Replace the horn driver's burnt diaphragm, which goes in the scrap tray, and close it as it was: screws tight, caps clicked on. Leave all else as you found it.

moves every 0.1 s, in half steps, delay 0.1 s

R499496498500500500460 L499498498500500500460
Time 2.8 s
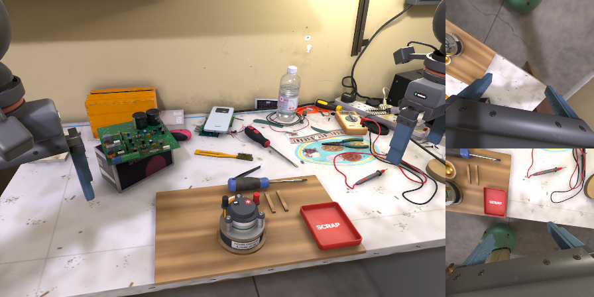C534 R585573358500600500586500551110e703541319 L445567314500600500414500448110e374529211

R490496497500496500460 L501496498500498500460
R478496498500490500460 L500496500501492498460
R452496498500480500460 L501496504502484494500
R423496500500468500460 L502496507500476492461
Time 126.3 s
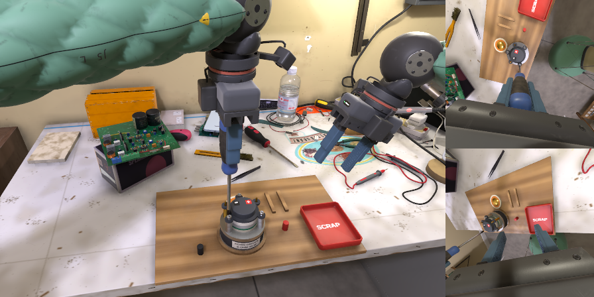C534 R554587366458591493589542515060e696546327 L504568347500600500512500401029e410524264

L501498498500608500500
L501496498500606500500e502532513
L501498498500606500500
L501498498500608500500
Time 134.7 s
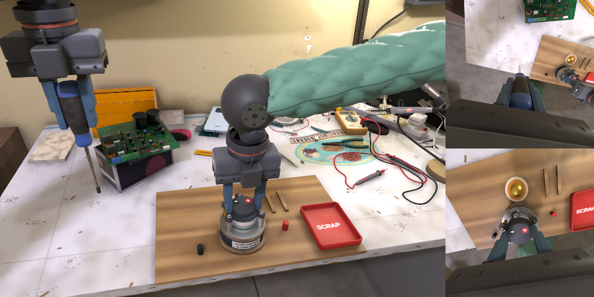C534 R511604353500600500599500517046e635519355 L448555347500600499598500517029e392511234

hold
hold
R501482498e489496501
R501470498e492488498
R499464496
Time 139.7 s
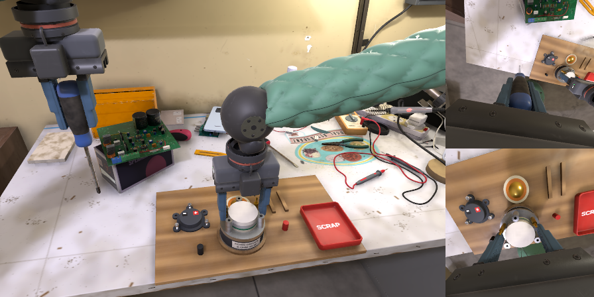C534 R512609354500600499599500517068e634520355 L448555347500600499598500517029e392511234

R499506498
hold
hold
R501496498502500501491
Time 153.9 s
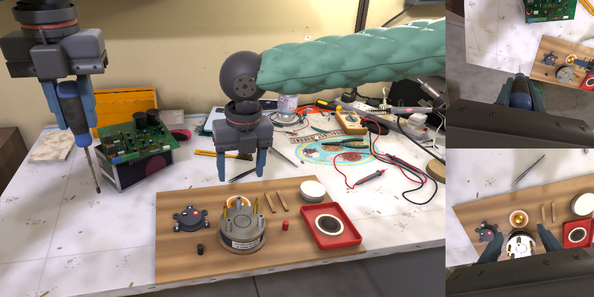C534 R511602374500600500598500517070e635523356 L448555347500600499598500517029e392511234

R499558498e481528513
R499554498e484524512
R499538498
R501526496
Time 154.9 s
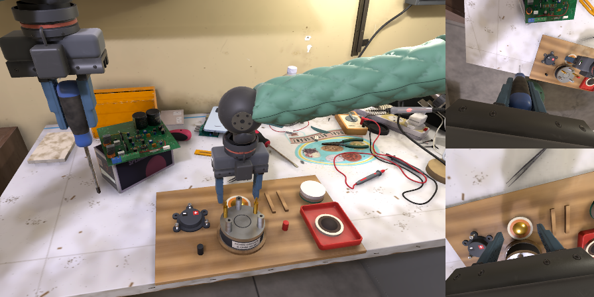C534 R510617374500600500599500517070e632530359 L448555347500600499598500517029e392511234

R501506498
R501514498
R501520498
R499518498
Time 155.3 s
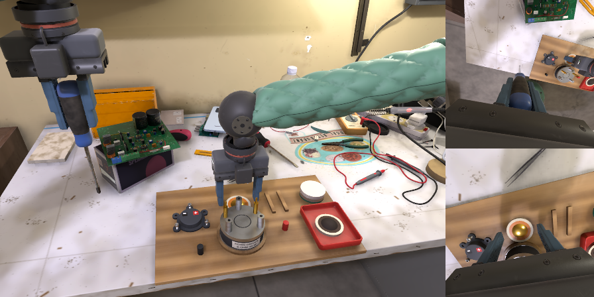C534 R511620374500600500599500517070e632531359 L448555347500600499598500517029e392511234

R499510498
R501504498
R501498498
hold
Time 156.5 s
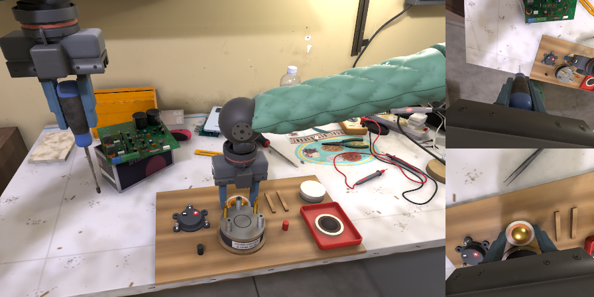C534 R511623374500600500599500517056e632532360 L448555347500600499598500517029e392511234

hold
R499496498500500500494
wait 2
R501486498e491496502
R501470496e492490500
R499442496e495482496
R499424498e497478495
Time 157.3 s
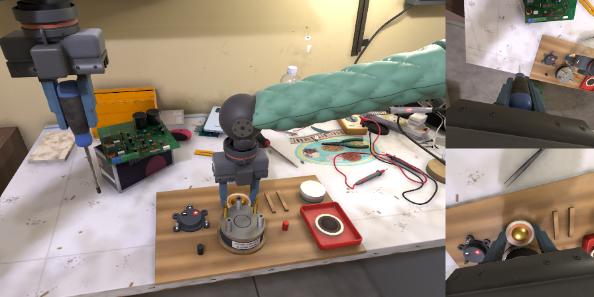C534 R511620374500600500599500517056e632531359 L448555347500600499598500517029e392511234

R499418498e500476494
R499424496e495478494
R499444496e492486498
R499468489e489494501
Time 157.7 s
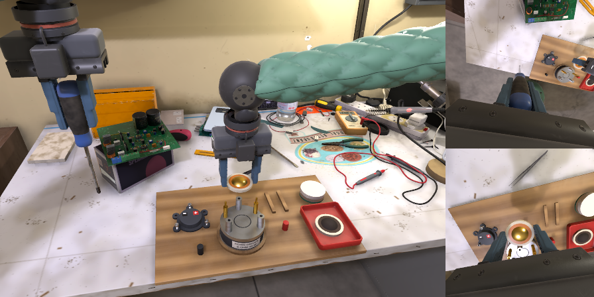C534 R511602374500600500599500517056e634523356 L448555347500600499598500517029e392511234

R500486471e493498502
R501494448e496498501
R502496430e494496500
R501496419e494496500
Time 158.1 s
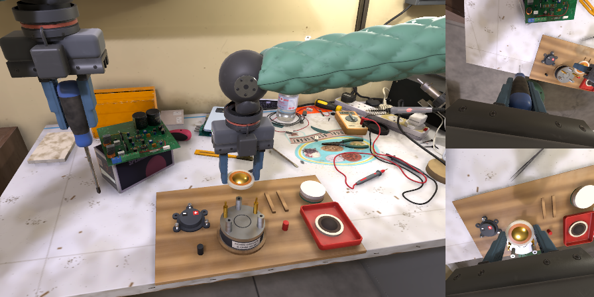C534 R511600368500600500599500517056e635522356 L448555347500600499598500517029e392511234

R501496434
R502500452
R501508477
R500516492
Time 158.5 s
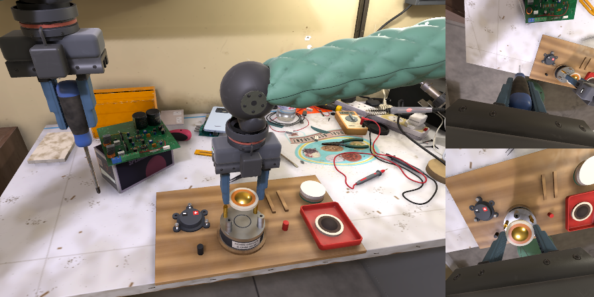C534 R512600355500600500599500517056e636520355 L448555347500600500598500517029e392511234

R499520496
R499518498
R499510498
hold
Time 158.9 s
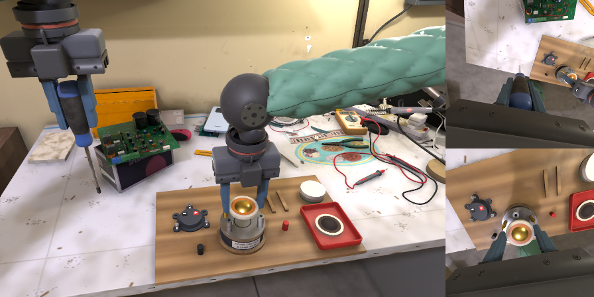C534 R512604354500600499599500517056e635523356 L448555347500600499598500517029e392511234

hold
hold
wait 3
R501500498
R501504498
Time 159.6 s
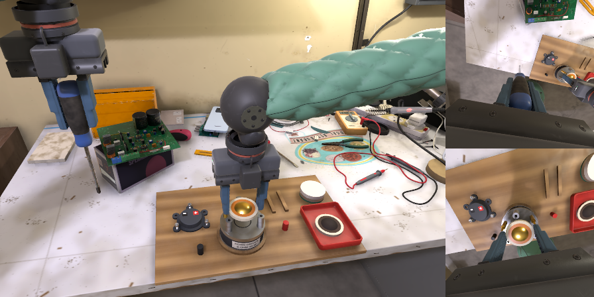C534 R512605354500600500599500517056e635523356 L448555347500600499598500517029e392511234

R501508498
R499508498
hold
hold
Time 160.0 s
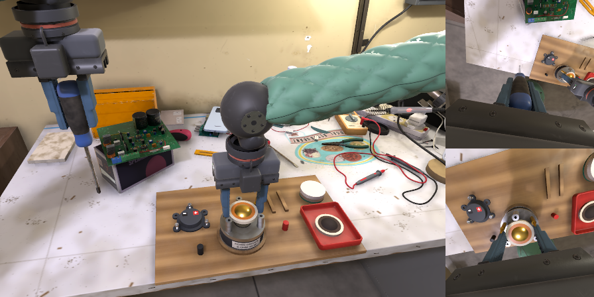C534 R512607354500600499599500517056e635524356 L448555347500600499598500517029e392511234

hold
R501504498e491500503
R501512498
R499516498
R499520498
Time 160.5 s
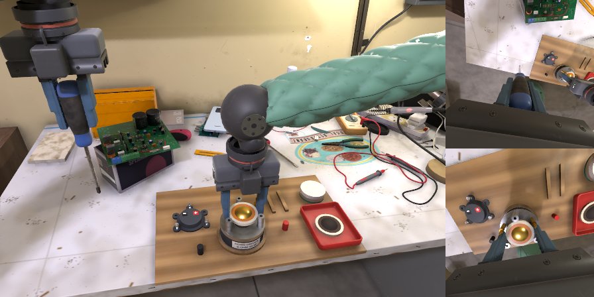C534 R512609354500600500599500517056e634523356 L448555347500600499598500517029e392511234

R499516498
R501508498
hold
hold
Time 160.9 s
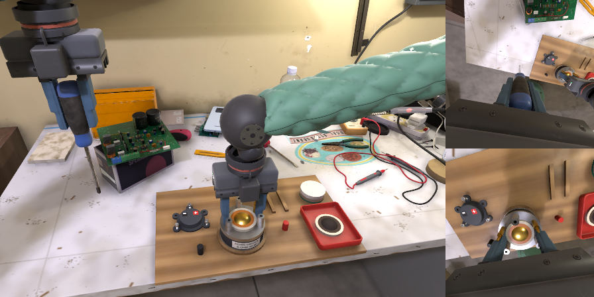C534 R512612354500600499599500517056e634525357 L448555347500600499598500517029e392511234

hold
R499498498502500501512
hold
hold
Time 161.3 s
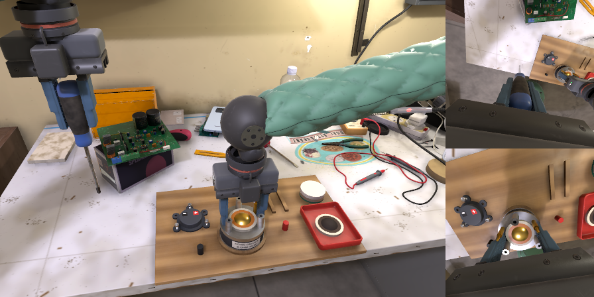C534 R512613354500600500599500517068e634525357 L448555347500600499598500517029e392511234

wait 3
R501482496
R501466496
R499448498
R499438498e495480494
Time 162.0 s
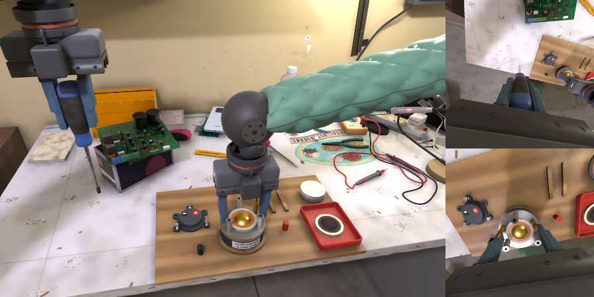C534 R512610354500600500599500517068e635524356 L448555347500600499598500517029e392511234

R501452498e495484496
R506474502e498496499
R521490513e511508499
R540494527e533516495
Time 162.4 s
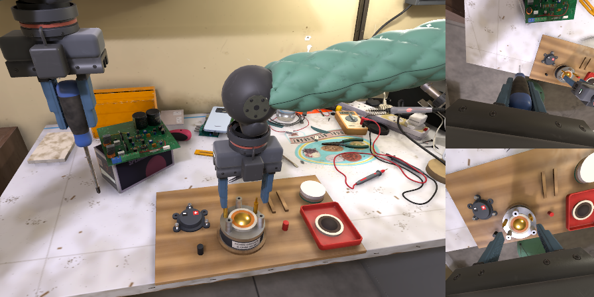C534 R512600354500600500598500517068e636521355 L448555347500600500598500517029e392511234

R565496540e555524489
R581500551e567528485
R586510555e570534483
R584522554e563538483
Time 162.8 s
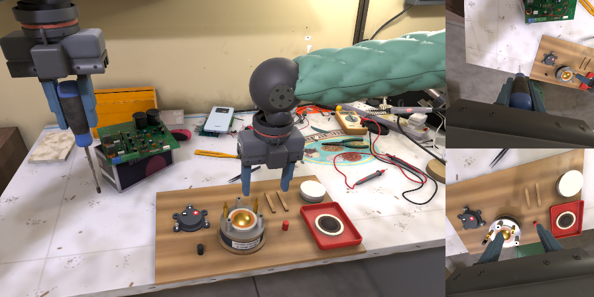C534 R525600363500600500599500517068e650524352 L448555347500600499598500517029e392511234

R581542551e556542485
R575552549e545542488
R572548546e543542488
R570540544e539538487
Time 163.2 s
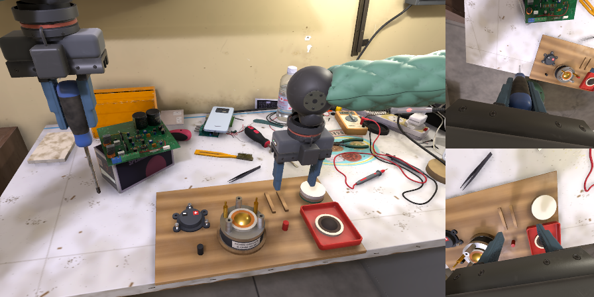C534 R542609375500600500598500517068e664533347 L448555347500600499598500517029e392511234

R553524532e524522490
R532510520
R516502509
hold
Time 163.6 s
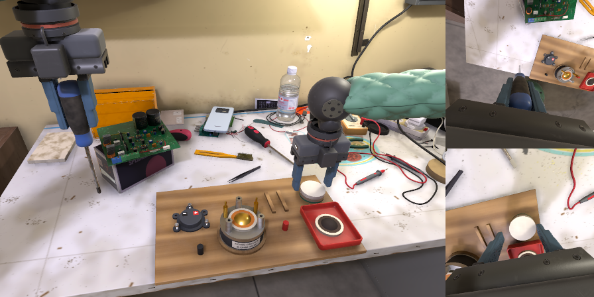C534 R554616383500600500599500517068e673538344 L448555347500600499598501517029e392511234

hold
hold
hold
R499502498
R499510498
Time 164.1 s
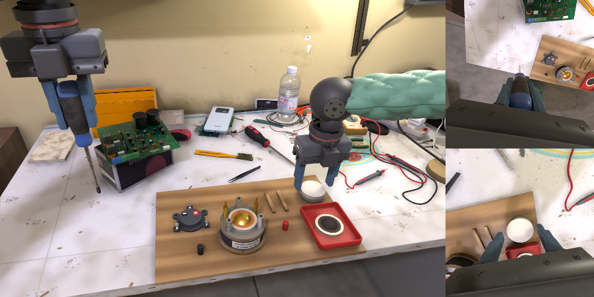C534 R555616384500600500599500517068e673539343 L448555347500600499598500517029e392511234

R501520498
R501524498
R501522498
R499512498
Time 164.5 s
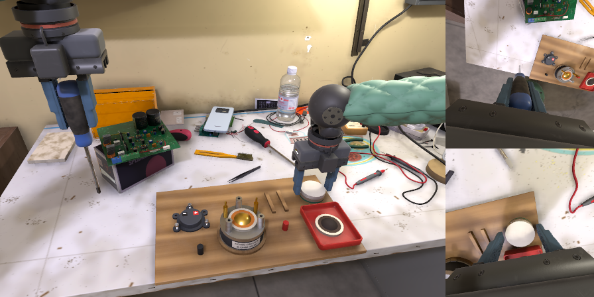C534 R555620384500600500599500517068e673540344 L448555347500600499598500517029e392511234

R499504498
hold
hold
R501496498500500500491
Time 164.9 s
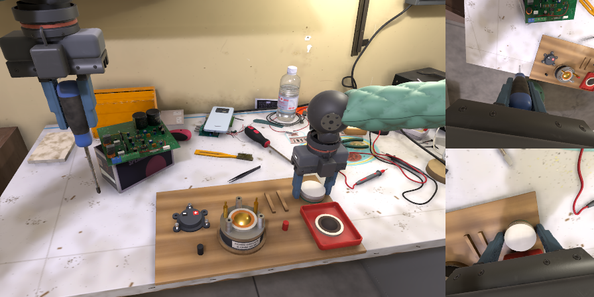C534 R555623384500600500599500517068e673541344 L448555347500600499598500517029e392511234

hold
hold
R499496498500500500491
hold
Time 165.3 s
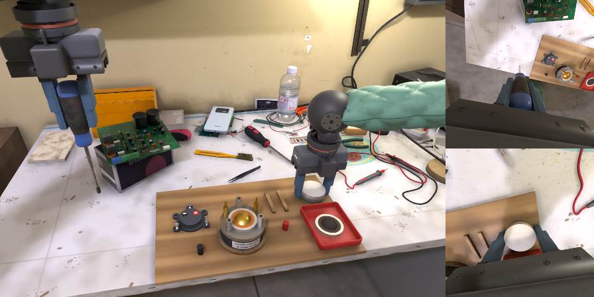C534 R555623384500600500599500517057e673541344 L448555347500600499598500517029e392511234

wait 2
R501496496500500500491
hold
R499496498
hold
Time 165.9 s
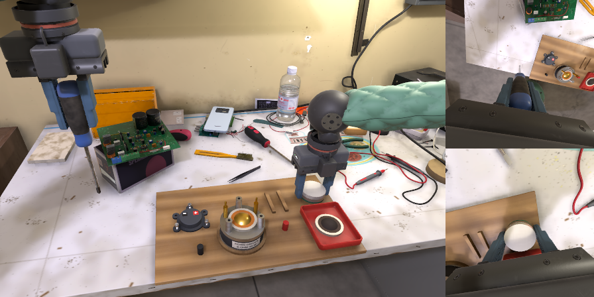C534 R555623384500600500599500517057e673541344 L448555347500600499598500517029e392511234

R499494498
R499484498
R497466495
R485440487e484476506
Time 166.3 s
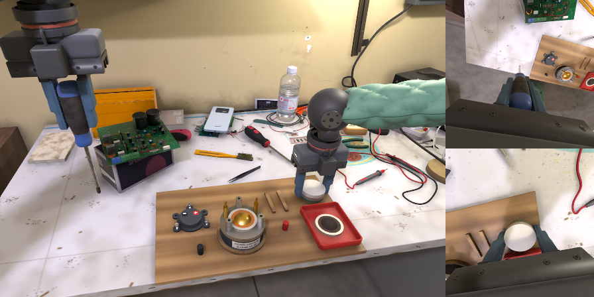C534 R555621384500600500599500517057e673541344 L448555347500600499598500517029e392511234

R469422476e470462510
R450420464
R438430456
R426448449
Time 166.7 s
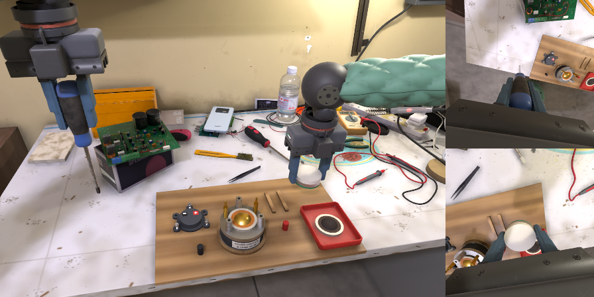C534 R547605378500600500599500517057e669534345 L448555347500600500598500517029e392511234

R419466443e424464530
R411482440e416464531
R411492440e411474532
R412498438e407480531
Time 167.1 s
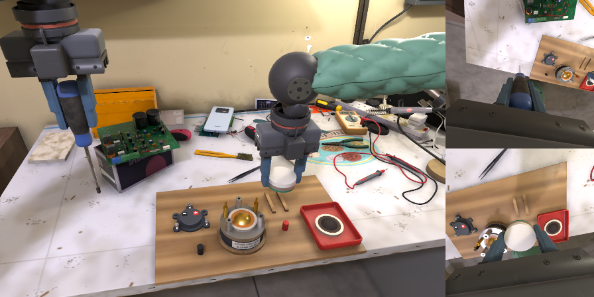C534 R529600366500600500599500517057e655526350 L448555347500600499598500517029e392511234

R419496443e413482526
R438496455e430488519
R456498466
R478506483
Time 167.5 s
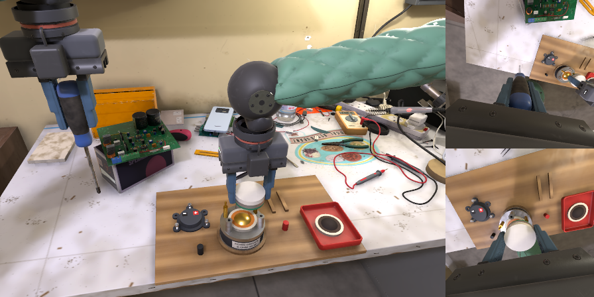C534 R513600355500600500599500517057e639521354 L448555347500600499598500517029e392511234

R493516494
R499520498
R499518498
R499510498
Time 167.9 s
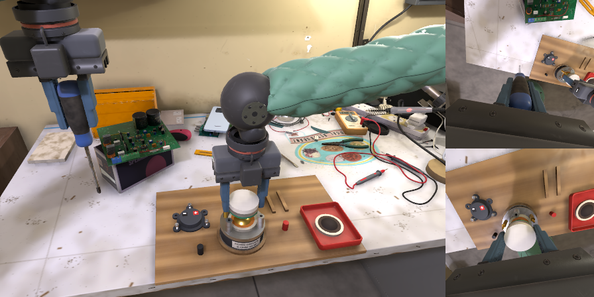C534 R511604354500600500599500517057e635522355 L448555347500600499598501517029e392511234

hold
hold
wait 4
R501498498
R501500498
